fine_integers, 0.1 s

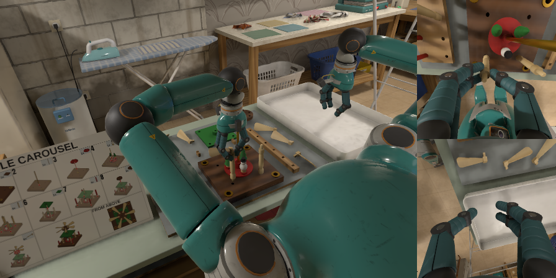R 354 -405 202, 12 -8 -99, 95 -29 14, 32, tips 0 -25 145, 12 24 146, -12 24 147. L 429 -23 160, 1 1 -100, -18 -98 -1, 8, tips 0 13 145, 12 -12 146, -12 -12 146. Base. Camera -108 403 671, 70 -45 -55, -58 -81 -8
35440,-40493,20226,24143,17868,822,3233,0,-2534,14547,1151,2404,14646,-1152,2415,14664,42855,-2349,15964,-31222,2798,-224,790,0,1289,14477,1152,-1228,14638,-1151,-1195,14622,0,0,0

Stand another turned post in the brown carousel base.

35453,-40492,20204,24142,17867,820,3268,0,-2543,14545,1152,2413,14641,-1152,2471,14654,42853,-2341,15823,-31231,2795,-233,0,0,337,14078,1152,-438,14338,-1151,-506,14384,4,-2,1
